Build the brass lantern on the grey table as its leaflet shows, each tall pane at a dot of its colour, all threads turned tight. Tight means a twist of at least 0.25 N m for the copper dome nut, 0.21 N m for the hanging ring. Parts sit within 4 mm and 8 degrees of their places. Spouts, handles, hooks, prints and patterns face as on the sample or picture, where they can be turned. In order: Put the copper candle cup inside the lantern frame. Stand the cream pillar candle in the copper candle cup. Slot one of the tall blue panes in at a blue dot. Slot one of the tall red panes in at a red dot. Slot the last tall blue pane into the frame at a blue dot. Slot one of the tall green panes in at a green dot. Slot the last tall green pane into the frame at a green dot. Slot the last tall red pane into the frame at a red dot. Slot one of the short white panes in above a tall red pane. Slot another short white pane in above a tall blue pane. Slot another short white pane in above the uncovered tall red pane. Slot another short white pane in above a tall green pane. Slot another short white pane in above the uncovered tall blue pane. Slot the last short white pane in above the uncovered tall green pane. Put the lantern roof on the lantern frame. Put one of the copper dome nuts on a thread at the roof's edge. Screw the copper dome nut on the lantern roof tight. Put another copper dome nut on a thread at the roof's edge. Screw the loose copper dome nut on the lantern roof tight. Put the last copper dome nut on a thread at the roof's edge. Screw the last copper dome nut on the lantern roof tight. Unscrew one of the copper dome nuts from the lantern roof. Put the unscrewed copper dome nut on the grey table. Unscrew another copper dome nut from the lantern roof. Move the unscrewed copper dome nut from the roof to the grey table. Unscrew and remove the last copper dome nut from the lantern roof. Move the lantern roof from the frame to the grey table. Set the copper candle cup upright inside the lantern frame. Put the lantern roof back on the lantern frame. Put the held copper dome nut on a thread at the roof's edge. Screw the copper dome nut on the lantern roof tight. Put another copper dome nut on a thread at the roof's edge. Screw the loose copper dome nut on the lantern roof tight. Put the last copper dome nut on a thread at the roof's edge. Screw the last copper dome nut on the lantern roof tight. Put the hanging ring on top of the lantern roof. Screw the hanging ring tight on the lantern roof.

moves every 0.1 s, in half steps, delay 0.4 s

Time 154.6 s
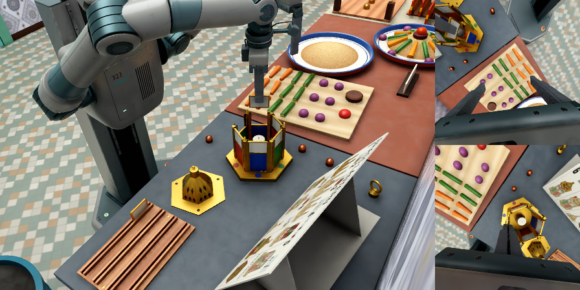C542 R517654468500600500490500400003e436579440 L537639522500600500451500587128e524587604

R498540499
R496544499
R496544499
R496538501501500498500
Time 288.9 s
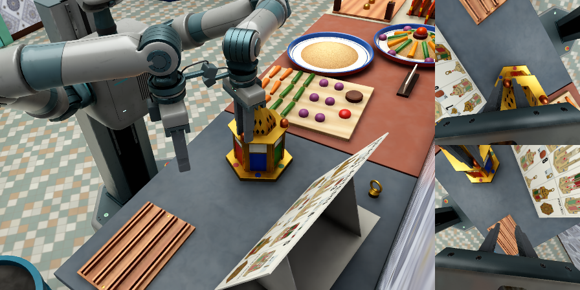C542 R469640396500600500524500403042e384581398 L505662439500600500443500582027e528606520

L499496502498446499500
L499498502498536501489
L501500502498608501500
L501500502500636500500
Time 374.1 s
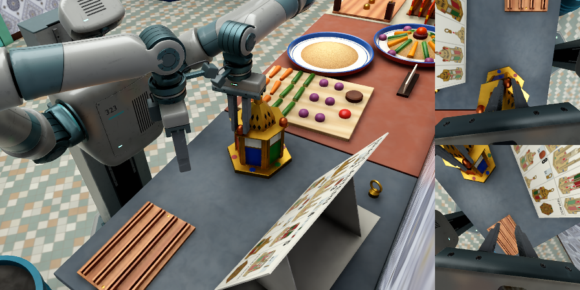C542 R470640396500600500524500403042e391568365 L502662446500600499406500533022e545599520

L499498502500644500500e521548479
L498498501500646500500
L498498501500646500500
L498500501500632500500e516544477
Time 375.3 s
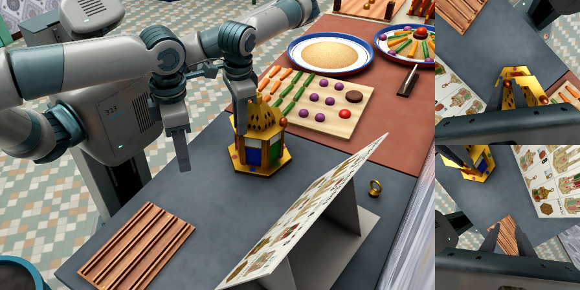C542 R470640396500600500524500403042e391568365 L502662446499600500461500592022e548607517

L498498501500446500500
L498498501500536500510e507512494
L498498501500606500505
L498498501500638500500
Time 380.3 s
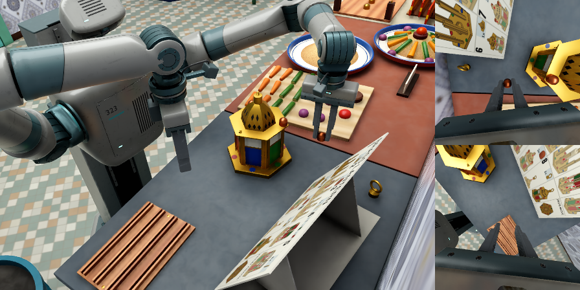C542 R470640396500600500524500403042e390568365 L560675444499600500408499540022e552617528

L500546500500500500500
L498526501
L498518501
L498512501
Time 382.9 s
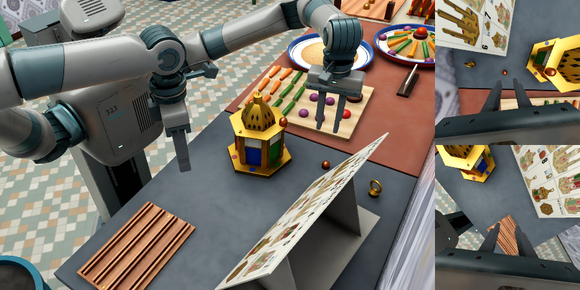C542 R470640396500600500524500403042e391568365 L560658446500600499408500540033e550611528

L389482569502490499500e482480563
L383500572500490500500e485490565
L383508572501490502500e486494562
L381512573501488502500e485496558
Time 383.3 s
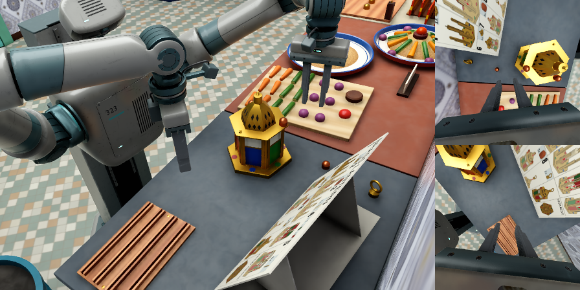C542 R470640396500600500524500403042e391568365 L547644454500600499407501536033e544600536

L385522570501490502500e487500551
L392536566501490502500e490506546
L411548554e495510535
L439552536e502514520
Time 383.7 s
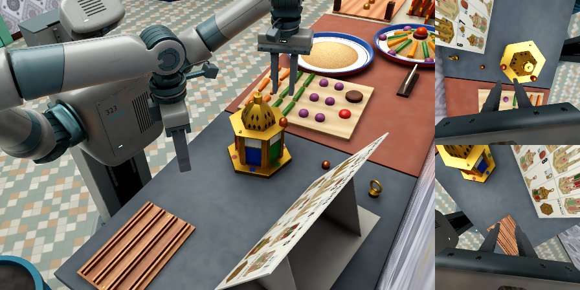C542 R470640396500600500524500403042e391568365 L528644465501600499405501530033e542598546

L466544518
L485526506501498502500
hold
hold
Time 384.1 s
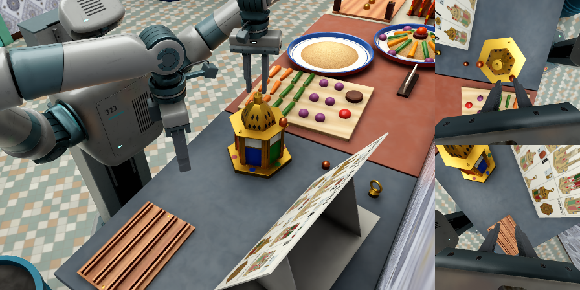C542 R470640396500600500524500403042e391568365 L514650474501600499404501526033e540598553

hold
hold
hold
hold
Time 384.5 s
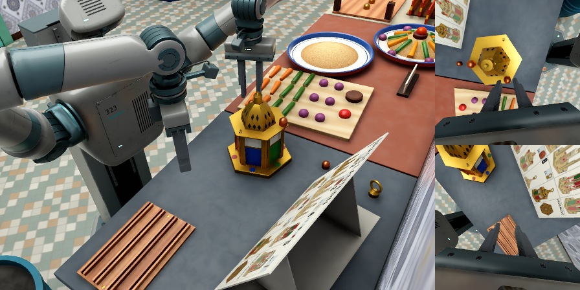C542 R470640396500600500524500403042e391568365 L511654476500600500403500525033e541600554

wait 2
L498514501
L498530501502500499500
L498542501
L500542500
L498530501
L498516501
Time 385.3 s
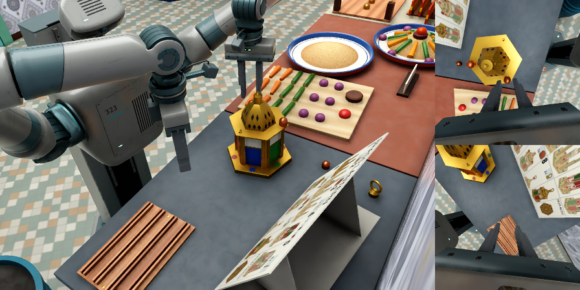C542 R470640396500600500524500403042e391568365 L511656476500600500403500525033e541601554

hold
L496500501500500500479
hold
hold
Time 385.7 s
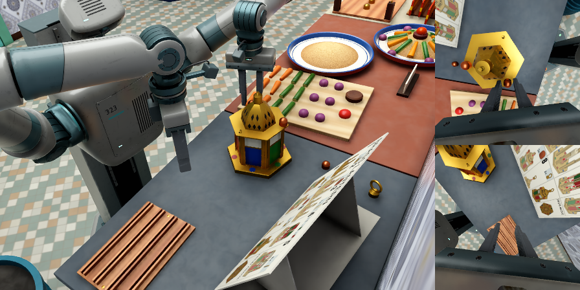C542 R470640396500600500524500403042e391568365 L512662475500600500403500525033e542603553

hold
hold
hold
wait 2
L498498499501496502500
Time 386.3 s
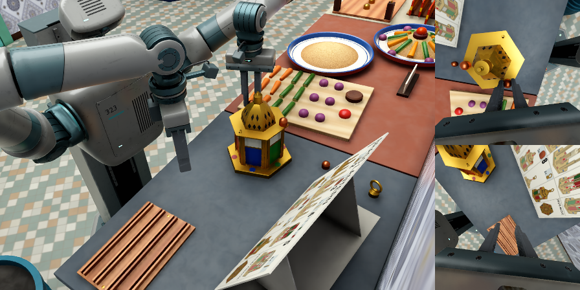C542 R470640396500600500524500403042e391568365 L512662476501600500403500525021e543603553

L498498499501478502500
L498498499501454502500e493488504
L498498501500434500500
L498498501500422500500
L496498501499402498500
L496498501499384498500e483474507
L496498501499370498500
L496498501500378500510e479468508
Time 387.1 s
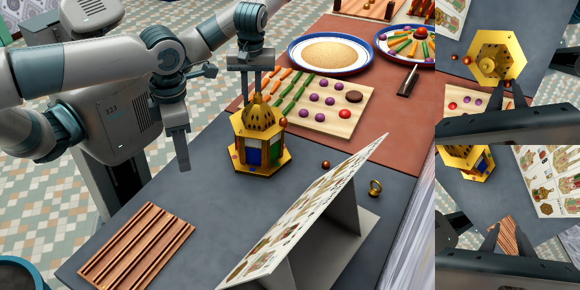C542 R470640396500600500524500403042e391568365 L512662475500600501400500503022e541601554

L496498501500450500506
L496498501500534500500
L498498501499600498500e516522489
L500498500499628498500
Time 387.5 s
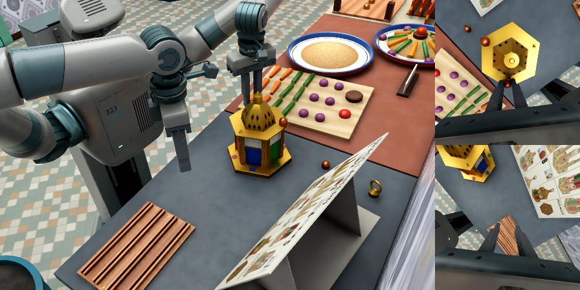C542 R470640396500600500524500403042e391568365 L512662475500600500413500450022e539599555

L498498499500634500500
L498498501500636500500e519530486
L498498499500636500500
L498498501500622500500
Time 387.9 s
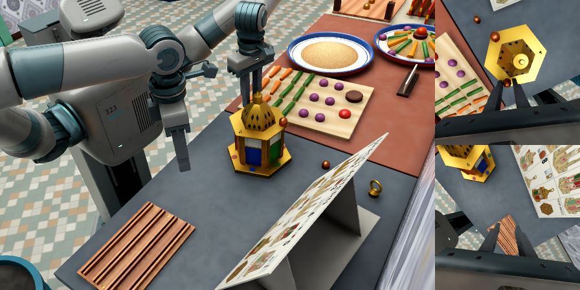C542 R470640396500600500524500403042e391568365 L511662476500600500411500455028e540599555

L498498501500548500500e507510494
L498500501500460500488
L496498501500392500500e484474509
L496498501500362500500
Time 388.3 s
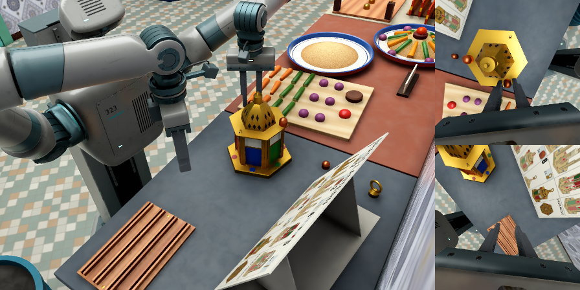C542 R470640396500600500524500403042e391568365 L512662476500600500402500521028e542603554

L498498499500354500500
L496498499502354499500e479464508
L496498499502354499504
L496498499502368499500
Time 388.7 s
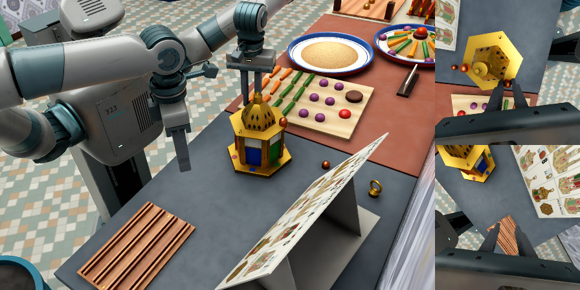C542 R470640396500600500524500403042e391568365 L512662476500600500403500522023e542603554

L496498499500446500500e492486500
L496498499500536500510
L496498499500608500505
L498500501500636500500e521530488
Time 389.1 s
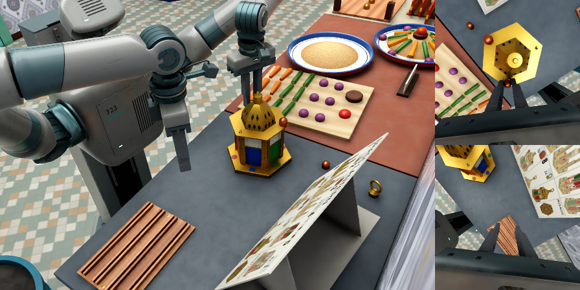C542 R470640396500600500524500403042e391568365 L512662476499600500424500435023e538597556

L498500501500644500500
L498498501499646498500
L498498501499646498500e519532486
L498498501500632500500
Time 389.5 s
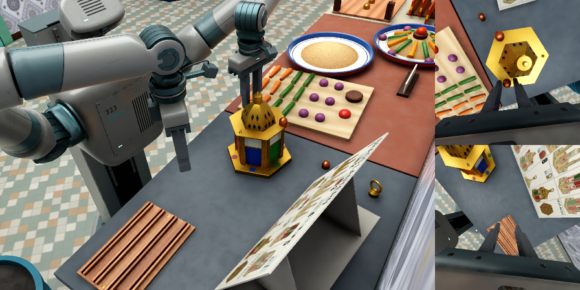C542 R470640396500600500524500403042e391568365 L511662475499600500415500448028e540599555

L498498501500558500500
L498498501500470500488e496494501
L498498501500402500500
L498498501500372500500e482470509
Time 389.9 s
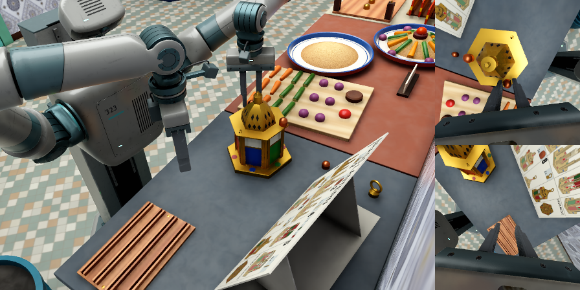C542 R470640396500600500524500403042e391568365 L512662475500600500404500528028e543604553

L498498501500364500500
L496498501500364500500
L496498501500364500500e481468507
L496498501500370500500
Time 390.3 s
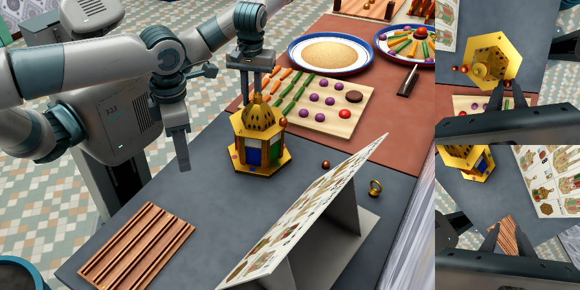C542 R470640396500600500524500403042e391568365 L512662475500600500401500516022e542602554

L496498501500406500500
L496498499500448500500
hold
hold
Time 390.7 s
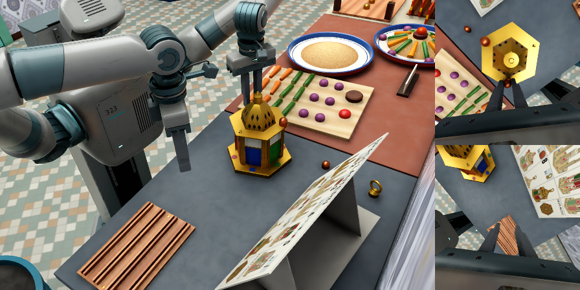C542 R470640396500600500524500403042e391568365 L512662476500600500418500442022e538597556

hold
hold
L496498499500544500510e505508495
L496498499500588500505
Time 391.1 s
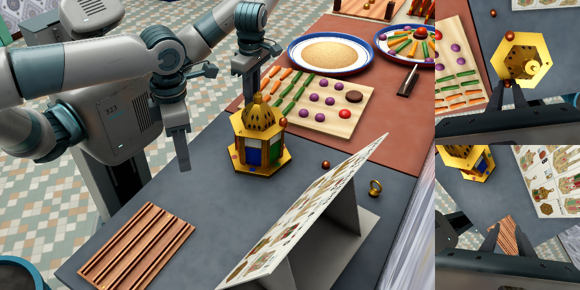C542 R470640396500600500524500403042e391568365 L512662476500600500441500419022e538596556

L496498501500624500500
L498498501500634500500e521532488
L498498501500636500500
L498498501500636500500e519528486
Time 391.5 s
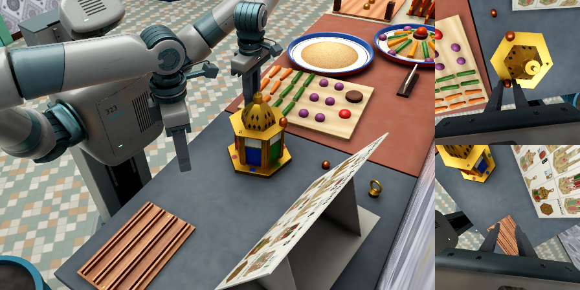C542 R470640396500600500524500403042e391568365 L512662475500600500433500426032e538597556

L498498501500636500500
L498498501500622500500
L498498501500548500500e505510495
L498498501500460500489
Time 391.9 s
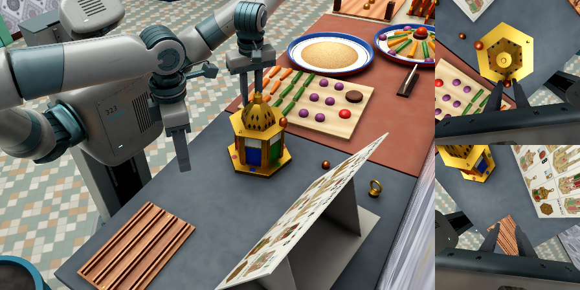C542 R470640396500600500524500403042e391568365 L511662475500600500400500492027e541602554

L496498501500392500500e483472507
L498498499500362500500
L498498499500354500500e479464508
L496498499500354500493
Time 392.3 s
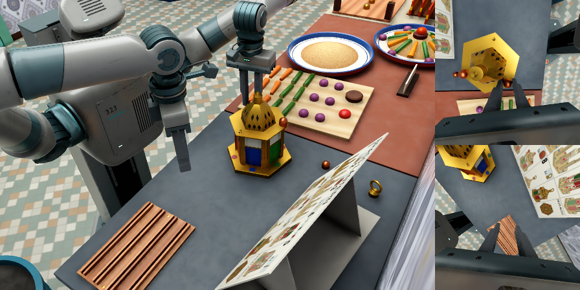C542 R470640396500600500524500403042e391568365 L512662476500600500411500546027e543605553

L496498499500354500504
L496498499500368500500e479468506
L496498499500446500500
L496498499500536500510
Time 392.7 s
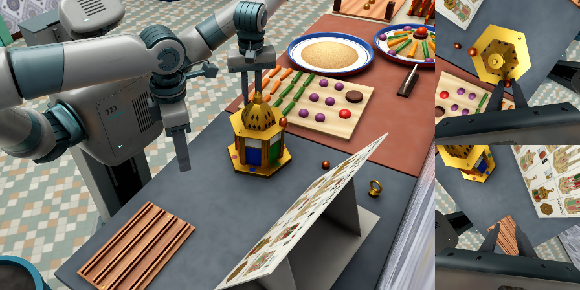C542 R470640396500600500524500403042e391568365 L512662476500600500402500481022e541601555

L496498499500608500505e518524489
L496498499500638500500
L496498499500646500500
L498498501500646500500e521534486
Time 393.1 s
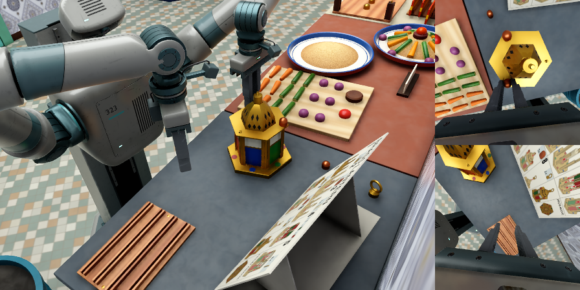C542 R470640396500600500524500403042e391568365 L512662476500600500438500421022e537596556

L500500500500646500500
L498498501500632500500
L498498501500554500500e507512494
L498498501500464500489
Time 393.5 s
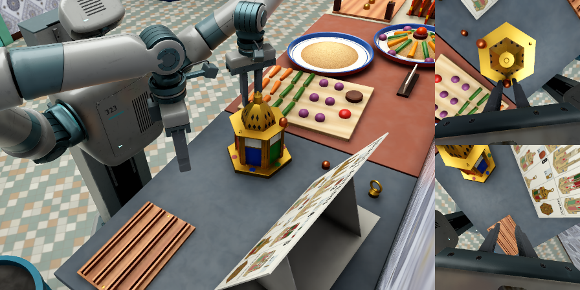C542 R470640396500600500524500403042e391568365 L511662475500600500403500476027e540600555

L498498501500392500500e486474508
L498498501500364500500
L496498501500356500500e479466508
L496498501500354500493
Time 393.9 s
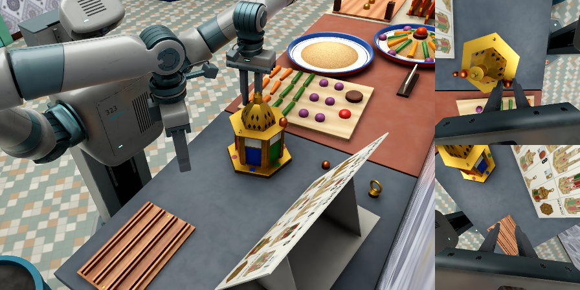C542 R470640396500600500524500403042e391568365 L512662475500600500411500546027e543605553

L496498501500352500504e474462505
L496498501500368500500
L496498499500446500500
L496498499500536500510
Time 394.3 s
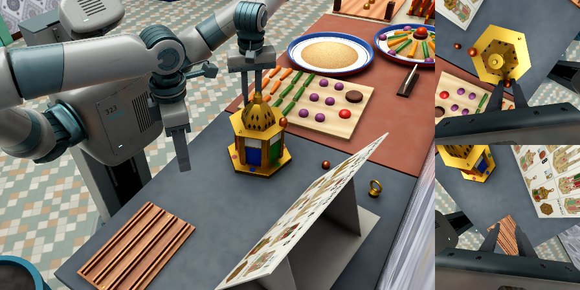C542 R470640396500600500524500403042e391568365 L512662476500600500402500482023e541601555

L496498499500606500505e517524487
L498500501500636500500
L498500501500646500500e519530486
L498498501500646500500
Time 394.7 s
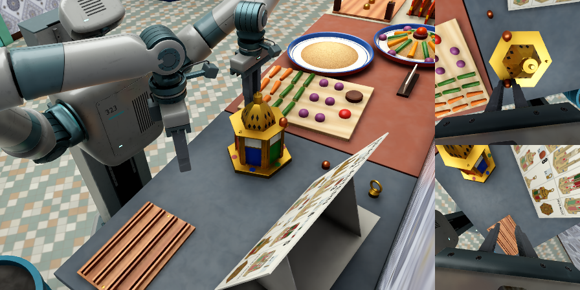C542 R470640396500600500524500403042e391568365 L512662476500600500436500423033e538597556

L498498501500646500500
L498498501500632500500e518528489
L498498501500558500500
L498498501500470500488
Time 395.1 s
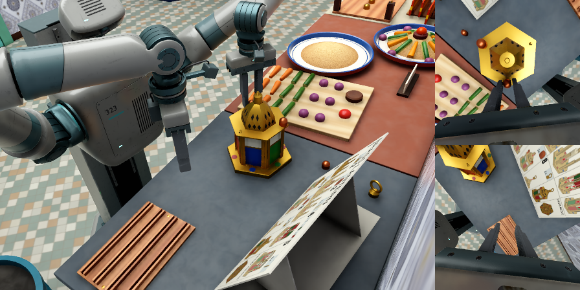C542 R470640396500600500524500403042e391568365 L512662475500600500401500486028e541602554

L496498501500402500500
L496498501500372500500e483472507
L498498501500364500500
L496498499502364499500e479464508
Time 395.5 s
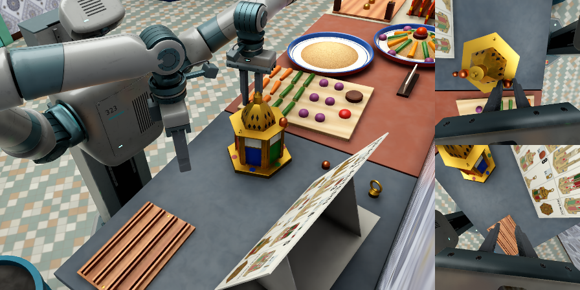C542 R470640396500600500524500403042e391568365 L512662475500600500411500546028e543605553

L496498499502364499500
L496498499500370500500
L496498499500406500500
L496498499500448500500e492484500
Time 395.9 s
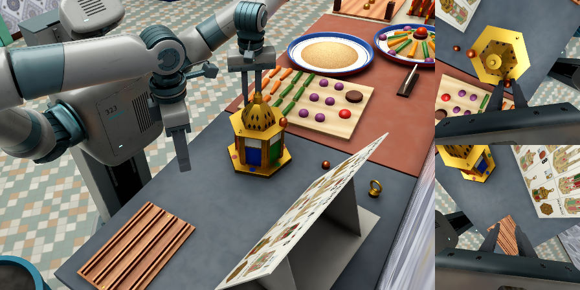C542 R470640396500600500524500403042e391568365 L512662476500600500401500487022e541601555

hold
hold
hold
hold
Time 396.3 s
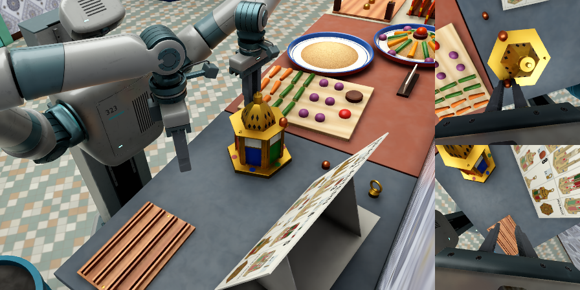C542 R470640396500600500524500403042e391568365 L512662476500600500438500422022e538596556

L496498499500544500510
L496498499500588500506
L496498499500624500500e520530488
L498498501500634500500
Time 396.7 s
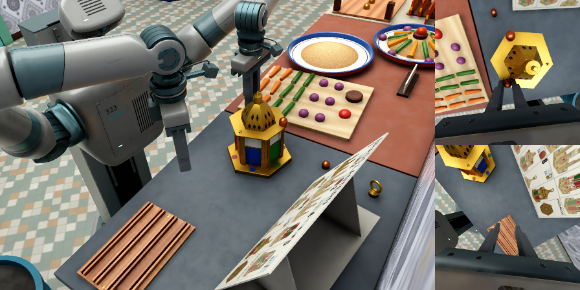C542 R470640396500600500524500403042e391568365 L512662476500600500441500419022e537596556

L498498501500636500500
L498498501500636500500e519530486
L498498501500638500500
L498498501500622500500
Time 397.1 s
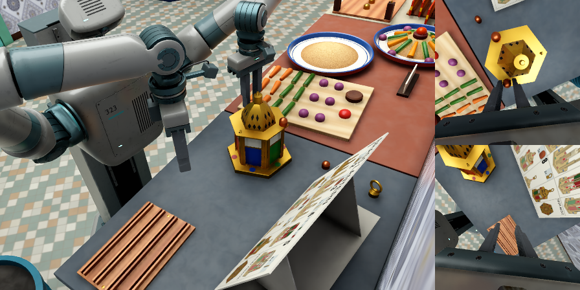C542 R470640396500600500524500403042e391568365 L511662475500600500416500446028e539598555

L498498501500548500500e507510494
L498498501500460500488
L496498499500392500500e486472508
L498498499500362500500
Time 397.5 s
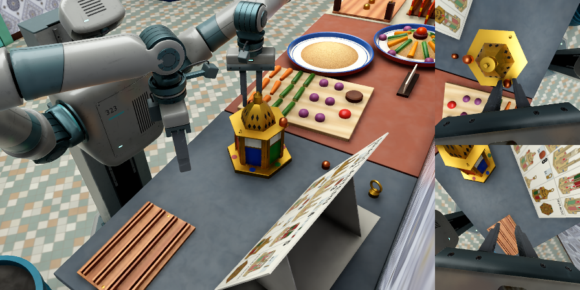C542 R470640396500600500524500403042e391568365 L512662476500600500402500521028e542603554

L498498499500354500500
L496498499500354500500e477466508
L496498499500354500500
L496498499500368500500
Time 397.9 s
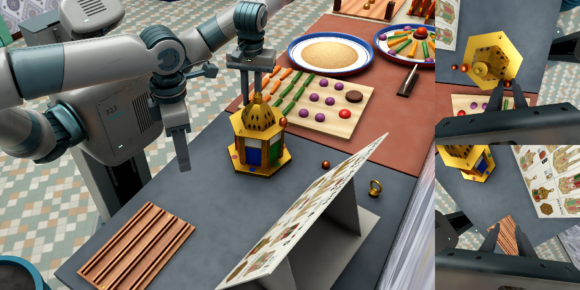C542 R470640396500600500524500403042e391568365 L512662476500600500403500522022e542604554

L496498499500446500500e492486500
L496498499500536500510
L496498499500608500505
L496498499500638500500e521530486
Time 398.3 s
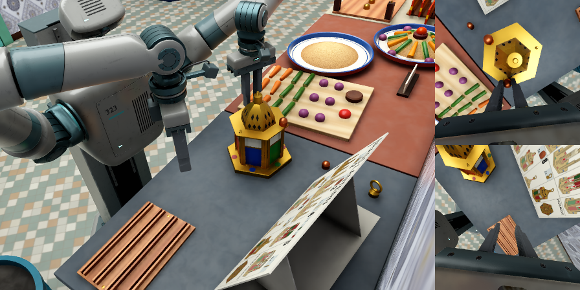C542 R470640396500600500524500403042e391568365 L512662476499600500424499435022e538597556

L498498501500646500500
L498498501499646498500
L498498501499646498500e521532486
L498500501500630500500
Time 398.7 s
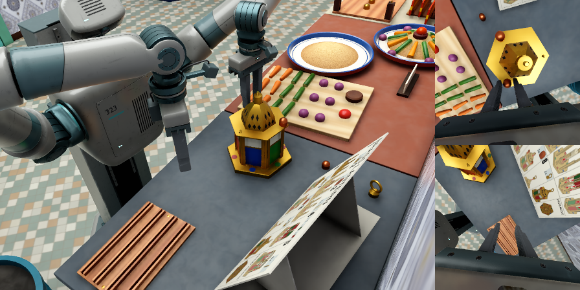C542 R470640396500600500524500403042e391568365 L511662475499600500415499448027e540599555

L498498501500554500500
L498498501500464500488e494492502
L498498501500394500500
L496498501500364500500e480466510
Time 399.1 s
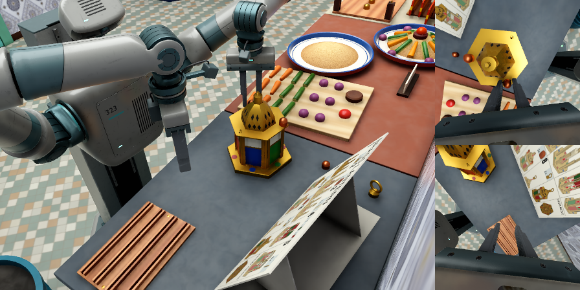C542 R470640396500600500524500403042e391568365 L511662475500600500404500528027e543604553

L496498501500354500500
L496498501500354500500
L496498501500352500500e477466507
L496498499500368500504
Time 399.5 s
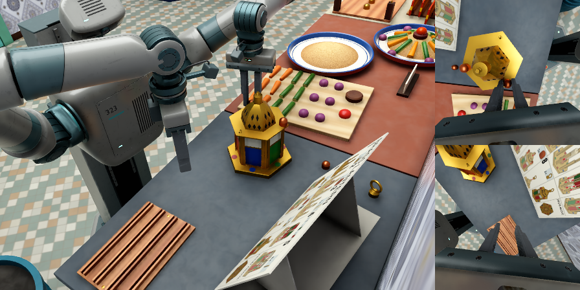C542 R470640396500600500524500403042e391568365 L512662476500600500401500513022e542602554

L496498499500446500500
L496498499500536500510e507508494
L496498499500608500505
L498498501500636500500e520530488
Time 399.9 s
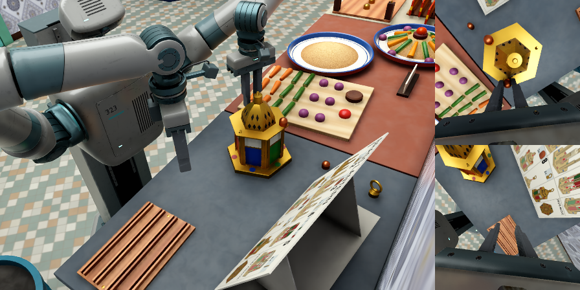C542 R470640396500600500524500403042e391568365 L512662476500600500418500443022e539598556

L498500501500644500500
L498498501500646500500e521532486
L498498501500646500500
L498498501500632500500e517526487
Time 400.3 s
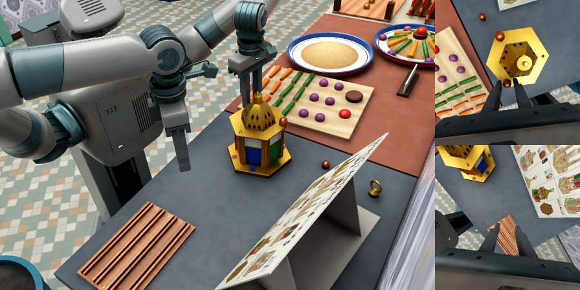C542 R470640396500600500524500403042e391568365 L511662475500600500420500439031e539598556

L498500501500558500500
L496498501500470500488
L496498501500402500500e487478506
L498498501500372500500
